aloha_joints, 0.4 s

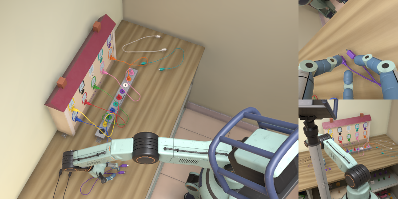R joints -20 67 51 -8 99 -6, 463 147 856, -60 -33 -73, 64 35 -69, 25, tips 0 -21 146, 18 11 146, -18 10 146. Torso joints 288. Base. Camera 195 581 2420, 14 -47 -87, -93 -36 4
[-0.343, 1.168, 0.890, -0.142, 1.720, -0.107, 0.18, 0.000, -0.021, 0.146, 0.018, 0.011, 0.146, -0.018, 0.010, 0.146, 0.288, 0.000, 0.000, 0.000]

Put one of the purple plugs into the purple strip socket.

[-0.342, 1.161, 0.918, -0.142, 1.696, -0.108, 0.18, 0.000, -0.021, 0.146, 0.018, 0.010, 0.147, -0.018, 0.010, 0.146, 0.288, 0.000, 0.000, 0.000]
